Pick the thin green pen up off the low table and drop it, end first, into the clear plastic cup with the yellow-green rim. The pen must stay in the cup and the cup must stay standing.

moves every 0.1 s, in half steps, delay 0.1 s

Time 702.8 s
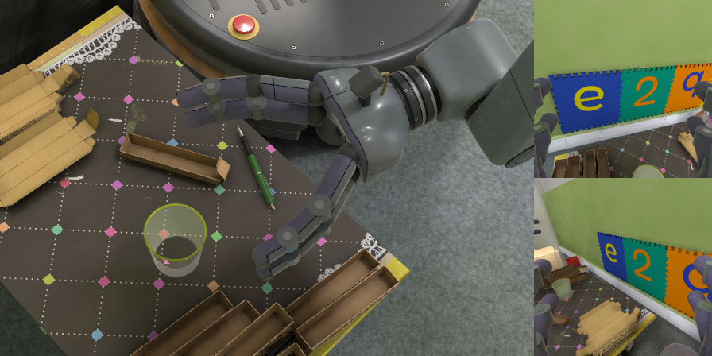C561 R404674443507512401401509494151t522413676i522587676m478587676r478413676e487630560 L504671340411517458457497590151t522588676i522412676m478412676r478588676e575555354

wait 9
L500500502t500499500i500501500m500501500r500499500
L502506508505496495500t500491500i500509500m500509500r500491500
L506516515512494489500t500488500i500512500m500512500r500488500
L510526526519490485500t500489500i500511500m500511500r500489500
L513534536524484480500t500493500i500511500m500511500r500489500
L514544542529478477500t500495500i500511500m500511500r500489500
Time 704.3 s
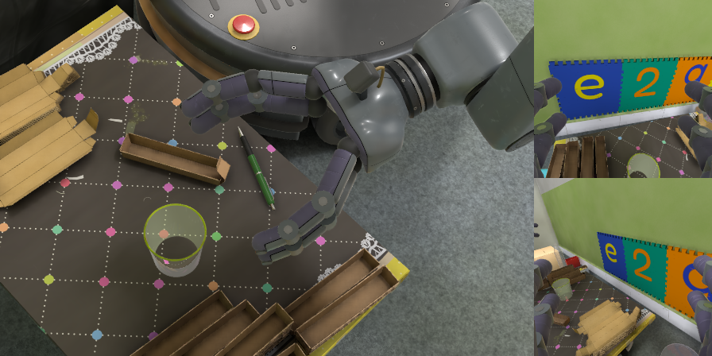C561 R404675443507512401401509494151t522413676i522587676m478587676r478413676e487630560 L505674343414526456452493588132t522576676i522424676m478424676r478576676e574553354

L516550543533476474500t500495500i500511500m500511500r500489500
L517554545535474473500t500494500i500511500m500511500r500489500
L515556546535470475500t500493500i500511500m500511500r500489500
L514560544534468478500t500492500i500511500m500511500r500489500
L514560540534470480500t500491500i500512500m500512500r500488500
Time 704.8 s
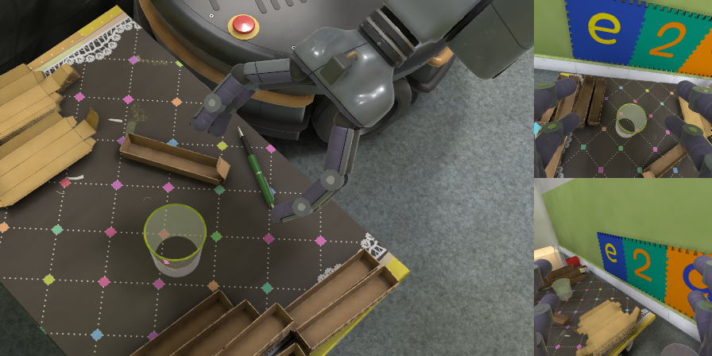C561 R404674443507512401401509494151t522413676i522587676m478587676r478413676e487630560 L510689355435558450430482569105t522566676i522441676m478441676r478559676e574552354

L513560536535468482500t500491500i500512497m500512497r500488497
L510562535533466482500t500491499i500512490m500512490r500488490
L508564533533468482500t500491500i500512483m500512483r500488483
L509564529531468484500t500490498i500511484m500511484r500489484
L509564522530466487500t500488490i500510490m500510490r500490490
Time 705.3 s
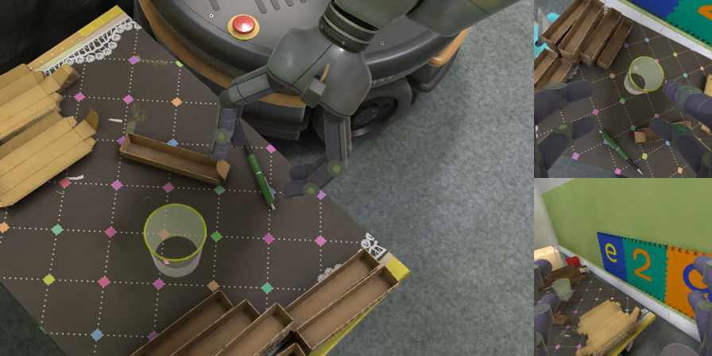C561 R404674443507512401401509494151t522413676i522587676m478587676r478413676e487630560 L514707365462582457410479538070t522551676i522462666m478462666r478538666e576561356

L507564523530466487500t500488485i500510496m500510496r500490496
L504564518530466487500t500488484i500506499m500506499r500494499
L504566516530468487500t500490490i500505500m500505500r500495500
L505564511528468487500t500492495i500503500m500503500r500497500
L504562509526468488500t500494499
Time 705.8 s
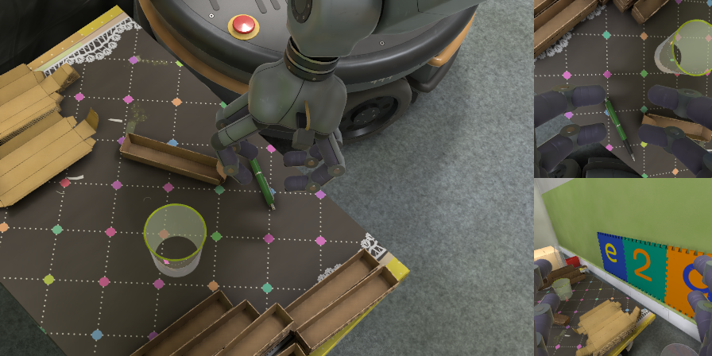C561 R404674443507512401401509494151t522413676i522587676m478587676r478413676e487630560 L516726371484595474401484503038t522531657i522474656m478474656r478525656e576573360

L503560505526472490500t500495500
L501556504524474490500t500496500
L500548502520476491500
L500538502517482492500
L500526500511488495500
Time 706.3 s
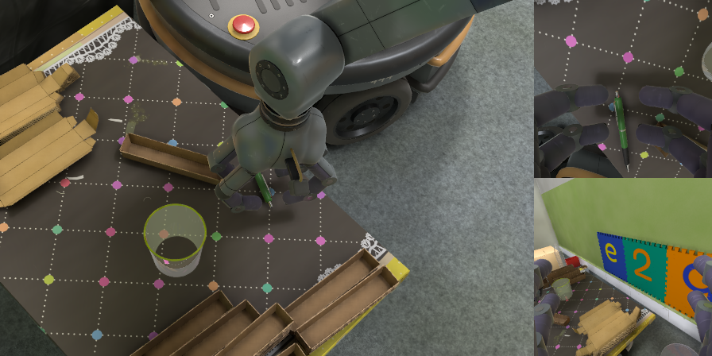C561 R404675443507512401401509494151t522413676i522587676m478587676r478413676e487630560 L517742373497600494403496474028t522524656i522476656m478476656r478524656e572584363

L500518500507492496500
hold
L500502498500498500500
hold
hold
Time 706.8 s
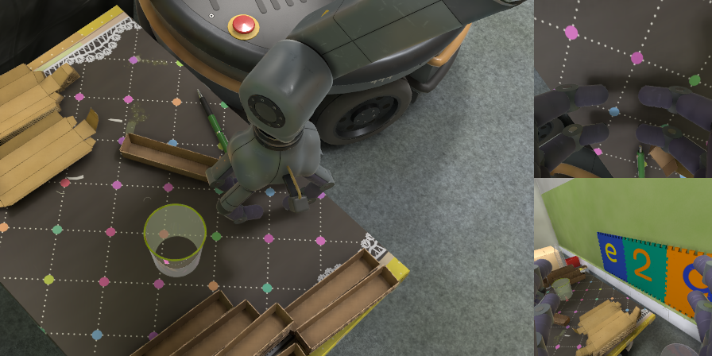C561 R404675443507512401401509494151t522413676i522587676m478587676r478413676e487630560 L517747373500600500405500468028t522523656i522476656m478476656r478524656e570587364

L500484500
L499466504
L493448512500498500500
L484438528500496500500
L471440550500496500500
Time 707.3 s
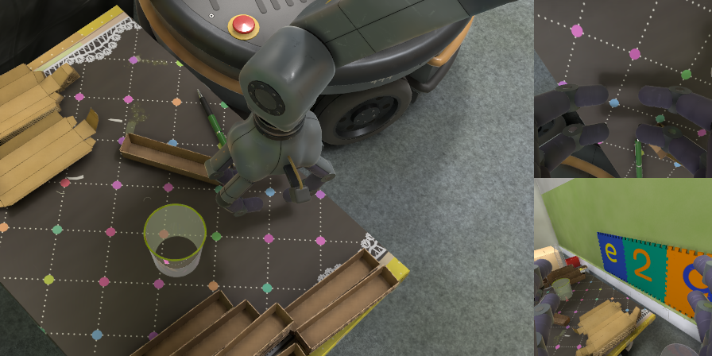C561 R404674443507512401401509494151t522413676i522587676m478587676r478413676e487630560 L517740374500600500406500467028t522523656i522476656m478476656r478524656e571582361

L457450572502494500500
L448474584
L445500589500496498500
L447526587500494498500
L451544577500494500500
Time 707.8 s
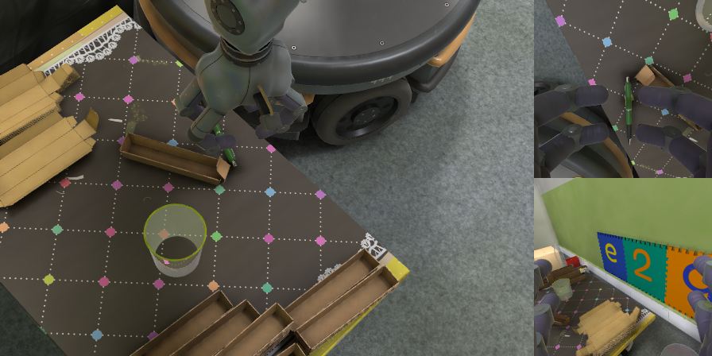C561 R404674443507512401401509494151t522413676i522587676m478587676r478413676e487630560 L505730393500600500407500463028t522523656i522476656m478476656r478524656e570584362

L465556560
L479560540500496500500
L488550519
L494536508
L499518502
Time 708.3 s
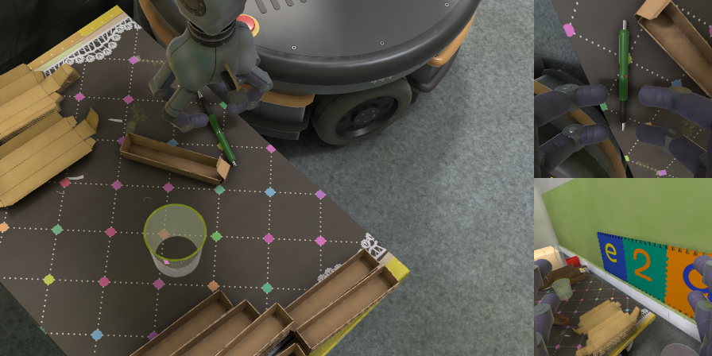C561 R404674443507512401401509494151t522413676i522587676m478587676r478413676e487630560 L497744407501600500409501459028t522523656i522476656m478476656r478524656e565602373

hold
hold
L502508500500498502500
L502516500t500501500
L502518500t500498498i500504498m500504498r500496498
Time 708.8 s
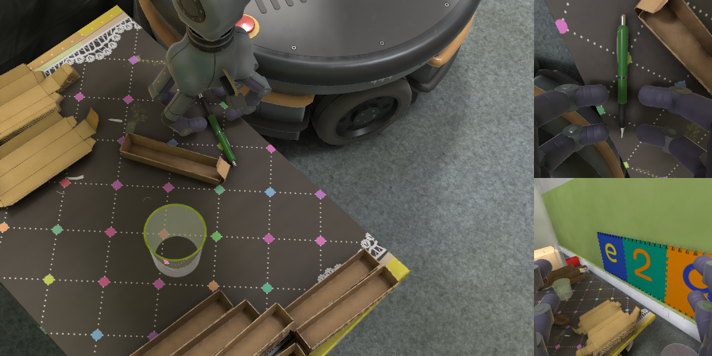C561 R404675443507512401401509494151t522413676i522587676m478587676r478413676e487630560 L497747408500600500409500459028t522523656i522476656m478476656r478524656e564604375

L500518498t500497500i500504500m500504500r500496500
L500516500t500495500i500505500m500505500r500495500
L500512500i500504501m500504501r500496501
L500506500t500497500i500505500m500505500r500495500
L500504500t500497500i500505500m500505500r500495500
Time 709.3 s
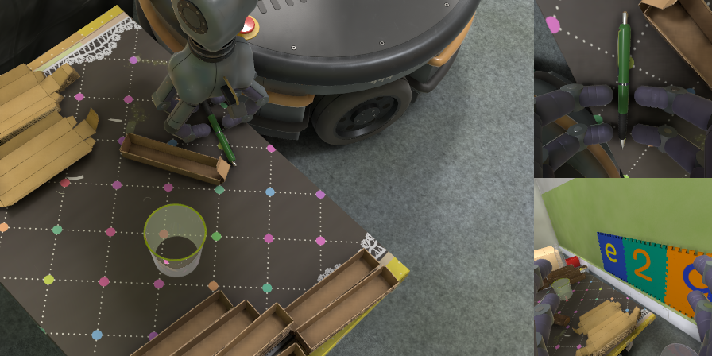C561 R404674443507512401401509494151t522413676i522587676m478587676r478413676e487630560 L497752407500600500409500458018t522519656i522482656m478482656r478518656e563606377

L500506500t500497500i500505500m500505500r500495500
L502506500t500497500i500504500m500505500r500495500
Lt500497501i500504501m500504501r500496501
Lt500496501i500504501m500500501r500500501
Lt500499500i500501500r500501500
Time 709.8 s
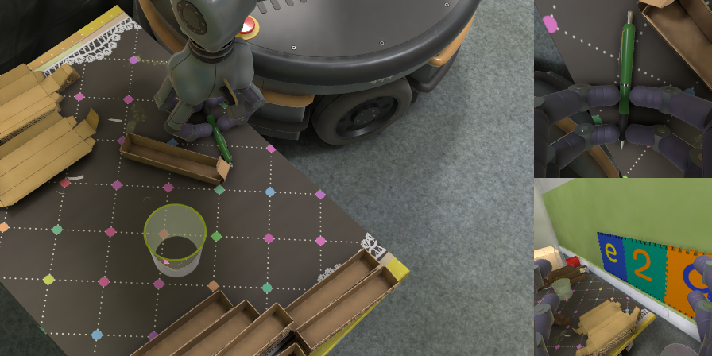C561 R404674443507512401401509494151t522413676i522587676m478587676r478413676e487630560 L496752407500600500409500458007t522515655i522488655m478488656r478512656e563606377

L502508500t500498498i500504497m500505497r500495497
L502506500t500495496i500509494m500510494r500489494
L502490500t500493495i500513492m500514492r500486492
L499468496500498502500t500493496i500512494m500513493r500487493
L495446489502494508500i500511494
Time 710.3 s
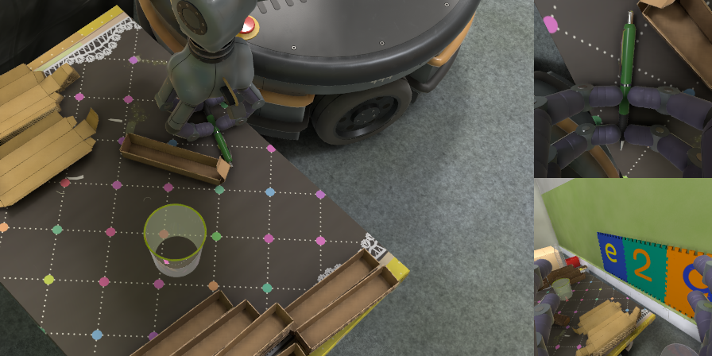C561 R404675443507512401401509494151t522413676i522587676m478587676r478413676e487630560 L497751407500600500409500458003t522513654i522490654m478489655r478511655e563606377

L494434483503488514500
L489426470507478523500
L482424459513472530500
L477426448516470533500
L475432444518470533500
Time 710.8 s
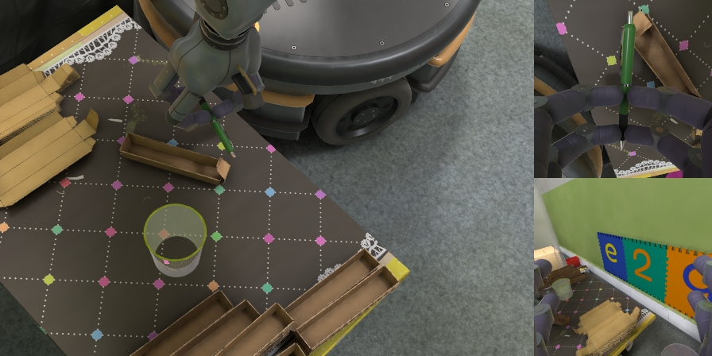C561 R404674443507512401401509494151t522413676i522587676m478587676r478413676e487630560 L494733401483599504418488445003t522513654i522490654m478490655r478511655e572591367

L473440439520472532500
L470446435520472532500
L470454435521474530500
L470460435523476529500
L466464428524476531500
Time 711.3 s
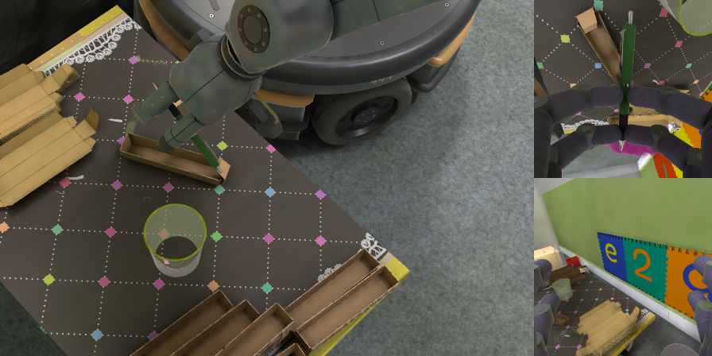C561 R404674443507512401401509494151t522413676i522587676m478587676r478413676e487630560 L485717385454588512440480423003t522513654i522490654m478490655r478511655e581576363

L468468425526474531500
L467474423530474532500
L468482427530476532500
L473492439527480528500
L478496450526484523500
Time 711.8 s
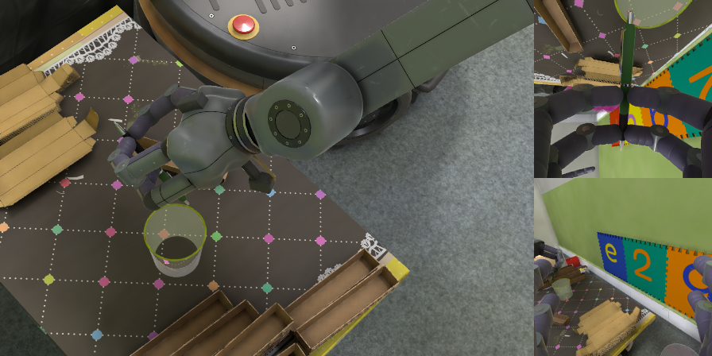C561 R404674443507512401401509494151t522413676i522587676m478587676r478413676e487630560 L475709366429567519464489407003t522513654i522490654m478490655r478511655e588582371

L484500467519488518500
L489502480513492511500
L496502491
L497500497500498502500
hold
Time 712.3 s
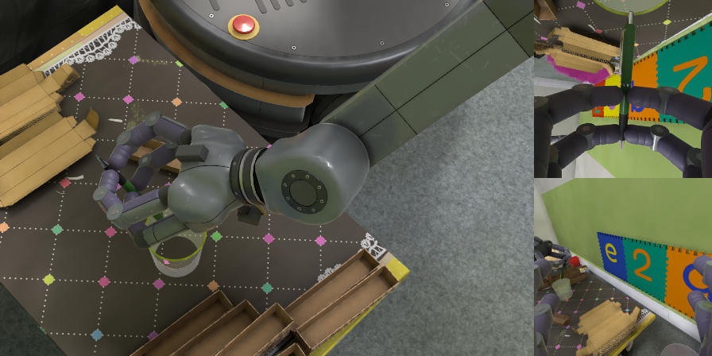C561 R404674443507512401401509494151t522413676i522587676m478587676r478413676e487630560 L471708358418553522474500403003t522513654i522490654m478490655r478511655e585589373

hold
L501510498
L506522499
L508532498500502500500
L510540498
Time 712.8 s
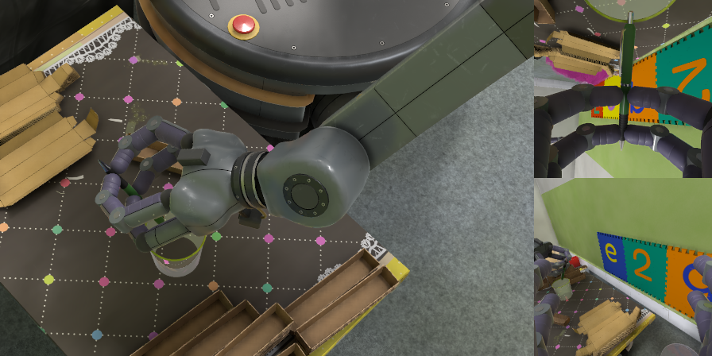C561 R404675443507512401401509494151t522413676i522587676m478587676r478413676e487630560 L471710358418553521475499403003t522513654i522490654m478490655r478511655e585591375

L509542496
L509540496
L507530496
L506520499t500495497i500508495m500509495r500490495
L504510499t500498499i500503498m500503498r500496498
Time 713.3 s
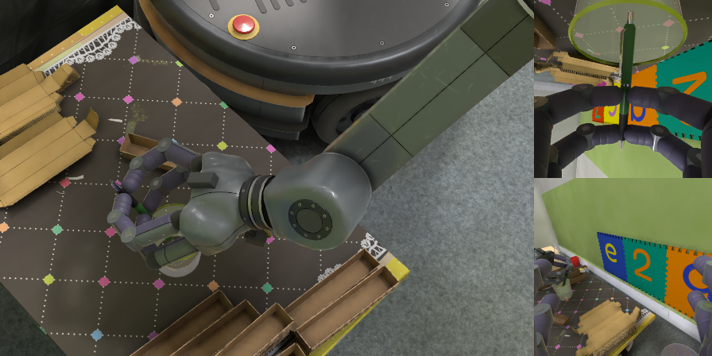C561 R404674443507512401401509494151t522413676i522587676m478587676r478413676e487630560 L474721357418553522474500404003t522513654i522490654m478490655r478511655e580599378

L502506500t500501500i500499500m500499500r500501500
Lt500502500i500498500m500498500r500502500
L500498500t500503500i500497500m500497500r500503500
L500496500t500504500i500496500m500496500r500504500
Lt500510501i500488500m500489500r500511500
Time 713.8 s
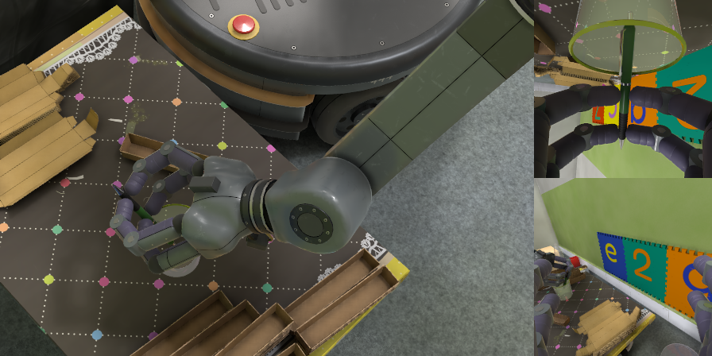C561 R404675443507512401401509494151t522413676i522587676m478587676r478413676e487630560 L474722357418553522474500404008t522515655i522488655m478487655r478513655e579600379

L500500500502500500500t500508501i500489501
Lm500493501r500507501
Lm500497501
Lt500498500i500501500m500500501r500499500
L506492499t500507500i500493500m500493500r500507500
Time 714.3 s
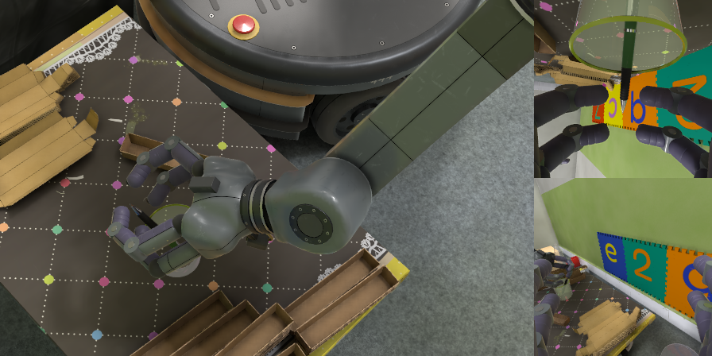C561 R404674443507512401401509494151t522413676i522587676m478587676r478413676e487630560 L474722357418553522474500404029t522524656i522476656m478476656r478524656e579599378

L516482496t500504500i500496500m500496500r500504500
L531470491t500507500i500492500m500492500r500508500
L542458488t500508506i500487512m500487512r500513512
L552450486t500515518i500480520m500481520r500520520
L558444484t500516518m500484516
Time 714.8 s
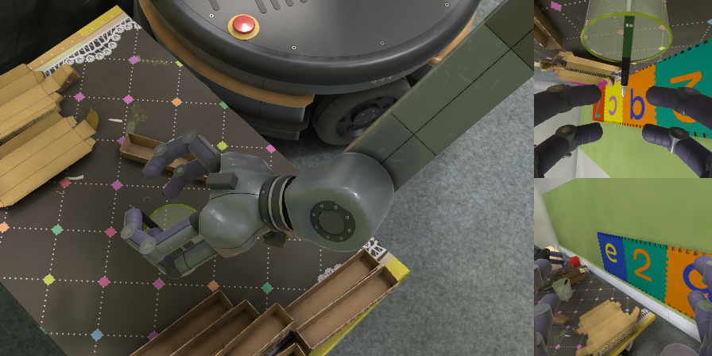C561 R404675443507512401401509494151t522413676i522587676m478587676r478413676e487630560 L480716355418553522474500403046t522532657i522467659m478467660r478533659e585593376

L558444484i500492508r500509508
L552448486i500498502r500502502
L540458488
L529468493t500502500
L518482496e507478494
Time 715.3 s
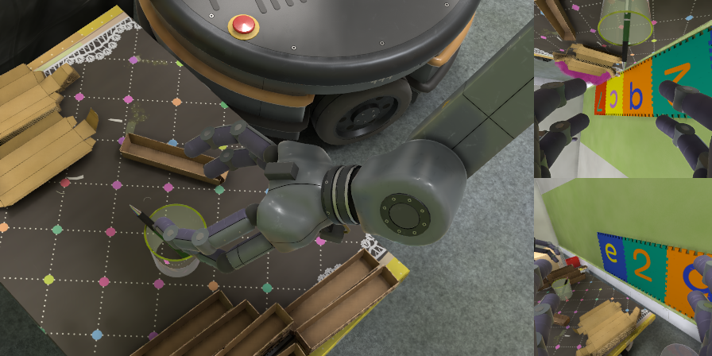C561 R404674443507512401401509494151t522413676i522587676m478587676r478413676e487630560 L494702351419554522474500404078t522548676i522451676m478451675r478550676e594576372

Le499490494
hold
hold
hold
hold
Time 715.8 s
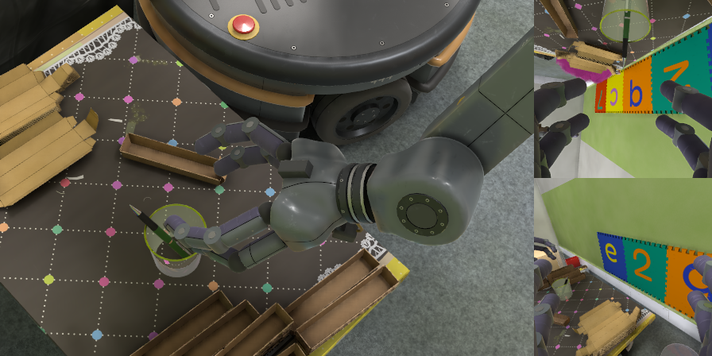C561 R404675443507512401401509494151t522413676i522587676m478587676r478413676e487630560 L497700350418553522474500404079t522549676i522451676m478451675r478550676e594573371

hold
hold
hold
hold
hold
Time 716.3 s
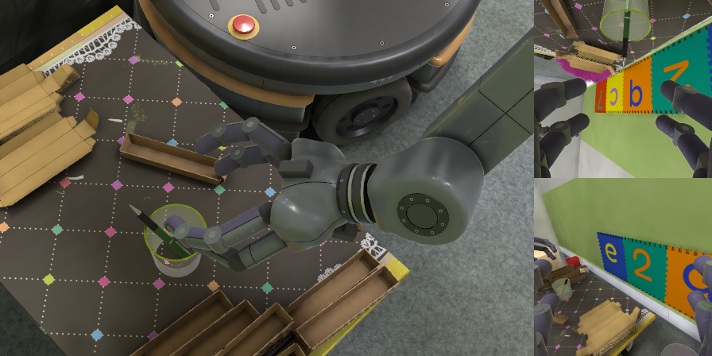C561 R404674443507512401401509494151t522413676i522587676m478587676r478413676e487630560 L497700350418553522474500404079t522549676i522451676m478451675r478550676e594573371

hold
hold
hold
hold
hold
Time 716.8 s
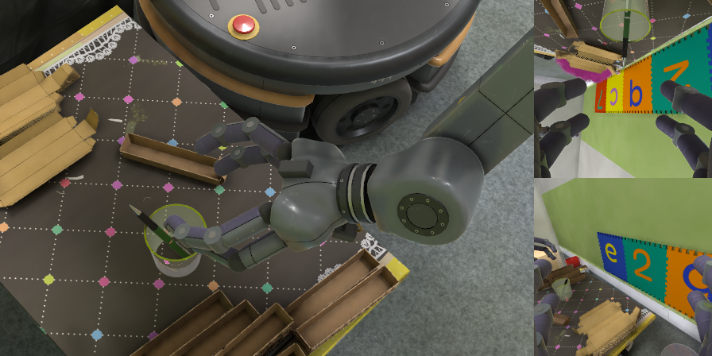C561 R404674443507512401401509494151t522413676i522587676m478587676r478413676e487630560 L497700350418553522474500404079t522549676i522451676m478451675r478550676e595573371

done
